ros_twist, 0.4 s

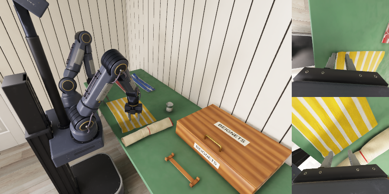R 380 -154 75, 0 0 -100, 79 -61 0, 48. L 314 232 25, 34 0 -94, 94 0 34, 30. Base. Camera 14 -899 794, 44 71 -55, 85 -53 -1

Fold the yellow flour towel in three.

right_twist: {linear: {x: -0.067, y: 0.015, z: 0.000}, angular: {x: 0.00, y: 0.00, z: -0.59}}
right_gripper: {position: 0.048}
left_twist: {linear: {x: -0.016, y: -0.001, z: 0.053}, angular: {x: 0.00, y: 0.00, z: 0.00}}
left_gripper: {position: 0.030}
cmd_vel: {linear: {x: 0.000, y: 0.000}, angular: {z: 0.000}}
